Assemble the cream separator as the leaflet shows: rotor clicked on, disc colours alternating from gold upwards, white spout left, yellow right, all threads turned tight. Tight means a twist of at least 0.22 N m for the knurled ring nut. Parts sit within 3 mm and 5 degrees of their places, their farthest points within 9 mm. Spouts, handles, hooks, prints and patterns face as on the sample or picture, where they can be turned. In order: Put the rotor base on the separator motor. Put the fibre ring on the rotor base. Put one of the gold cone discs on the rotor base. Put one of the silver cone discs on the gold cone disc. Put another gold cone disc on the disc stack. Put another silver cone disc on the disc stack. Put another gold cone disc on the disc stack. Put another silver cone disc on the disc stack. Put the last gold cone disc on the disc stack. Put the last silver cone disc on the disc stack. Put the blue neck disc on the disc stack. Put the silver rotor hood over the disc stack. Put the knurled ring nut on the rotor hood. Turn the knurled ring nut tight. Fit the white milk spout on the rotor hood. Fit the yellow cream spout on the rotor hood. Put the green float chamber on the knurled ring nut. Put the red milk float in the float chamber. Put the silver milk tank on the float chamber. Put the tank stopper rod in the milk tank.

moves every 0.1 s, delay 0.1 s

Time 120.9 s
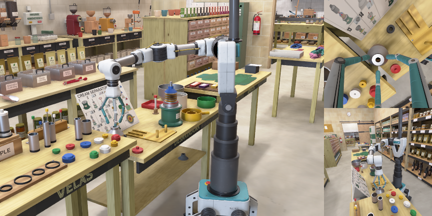C517 R435663699500600500597500475058t500465699i531518699m469518699e494579765

hold
hold
hold
R501505499i499500500m501499500
R501510499t500505500i492496499m508496499
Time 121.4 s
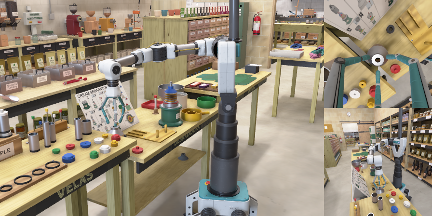C517 R435663699500600500597500475058t500465699i531518699m469518699e494579766

R501516500t500501500i498499500m502499500
R500516500t500504499i495497499m505497499
R500513500t500500501i502501501m498501501
R501508499t500500501
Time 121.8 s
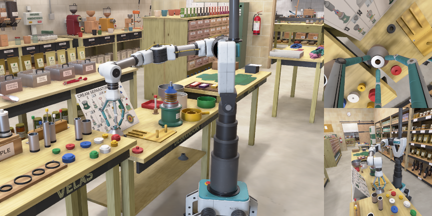C517 R435668699500600500597500475050t500467699i527516699m473516699e495581765

hold
hold
hold
Rt500504500i497498500m503498500
Rt500506500i495497500m505497500
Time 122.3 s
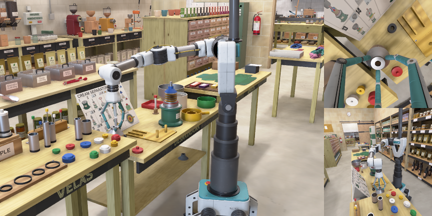C517 R435670699500600500597500475052t500467700i528516700m472516700e495582764

Rt500506500
Rt500505500i495497500m505497500
Rt500506498i493496498m508496498
Rt500513496i484491495m517490494
Rt500519494i476486491m525486491
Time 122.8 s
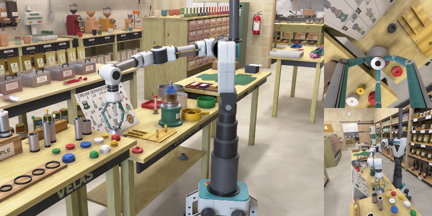C517 R435670699500600500597500475040t500474700i523513700m476514700e495582764

Rm524485491
hold
hold
R502490500m524486491
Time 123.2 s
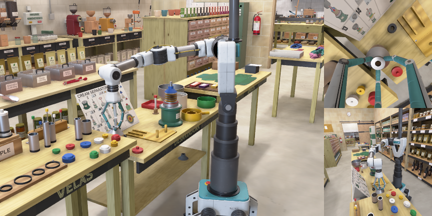C517 R435670699500600500597500475038t500475699i522513699m478513699e495583764

R504482503
R512471513
R523465525
R531460536
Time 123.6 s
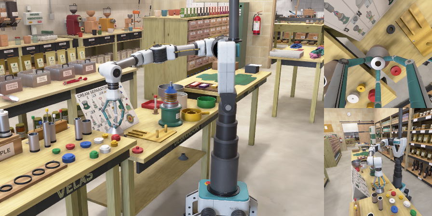C517 R437665701500600500597500475038t500475699i522513699m478513699e494578773

R536459542
R538459545
R538460545e510473560
R538460545
